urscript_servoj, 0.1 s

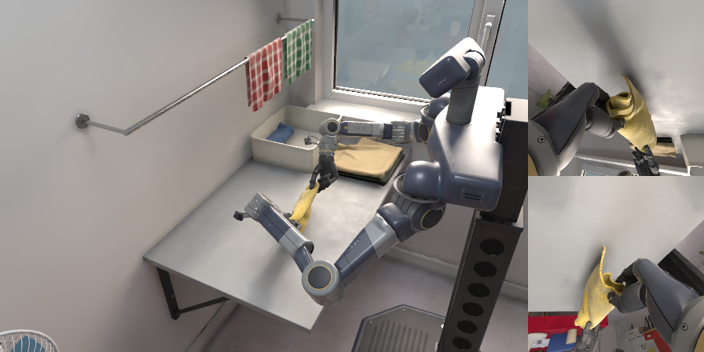R joints 53 62 -78 91 -83 85 -33, 466 -94 887, 17 94 -30, -40 -22 -89, 0, tips 17 37 123, 16 59 124, 6 45 63, -10 43 56, -22 42 51. L joints 48 66 -78 81 -78 89 -45, 477 101 888, 1 -95 -30, 35 -28 89, 3, tips 18 -35 123, 16 -60 124, 7 -45 63, -10 -43 56, -22 -42 51. Torso joints 518. Base. Camera 30 1098 1808, 39 -73 -56, -90 -43 -7
servoj([0.9241, 1.0778, -1.3688, 1.5896, -1.4498, 1.4757, -0.5787]) # right
rq_move(255) # right
set_thumb([0.017, 0.037, 0.123]) # right
set_index([0.016, 0.059, 0.124]) # right
set_middle([0.006, 0.045, 0.063]) # right
set_ring([-0.010, 0.043, 0.056]) # right
set_little([-0.022, 0.042, 0.051]) # right
servoj([0.8345, 1.1502, -1.3615, 1.4187, -1.3581, 1.5587, -0.7940]) # left
rq_move(247) # left
set_thumb([0.018, -0.035, 0.123]) # left
set_index([0.016, -0.060, 0.124]) # left
set_middle([0.007, -0.045, 0.063]) # left
set_ring([-0.010, -0.043, 0.056]) # left
set_little([-0.022, -0.042, 0.051]) # left
set_torso([0.518])
set_base([0.000, 0.000, 0.0000])

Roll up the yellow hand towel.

servoj([0.9702, 1.0437, -1.3730, 1.6453, -1.5151, 1.4276, -0.7270]) # right
set_thumb([0.015, 0.042, 0.121]) # right
set_index([0.017, 0.054, 0.122]) # right
set_ring([-0.011, 0.043, 0.056]) # right
set_little([-0.021, 0.041, 0.051]) # right
servoj([0.8840, 1.1159, -1.3591, 1.4742, -1.4049, 1.5065, -0.9446]) # left
rq_move(255) # left
set_thumb([0.016, -0.043, 0.121]) # left
set_index([0.017, -0.052, 0.122]) # left
set_little([-0.021, -0.042, 0.051]) # left
set_base([0.000, 0.000, 0.0001])
